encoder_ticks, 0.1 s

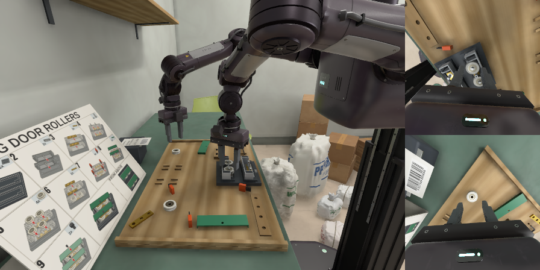R joints 101 12 -125 52 -70 28 -4, 637 -170 903, 0 0 -100, -70 -71 0, 45. L joints 104 15 -113 103 -68 9 57, 423 22 884, 0 0 -100, 87 -50 0, 40. Torso joints 708. Base. Camera 459 624 1221, 7 -93 -36, -100 -7 -4
3199,2186,627,2634,1251,2372,1999,45,3228,2214,761,3218,1271,2145,2700,40,708,0,0,2048

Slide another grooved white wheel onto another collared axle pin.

3199,2187,627,2635,1251,2371,2000,45,3238,2221,768,3223,1263,2154,2699,40,709,0,0,2048
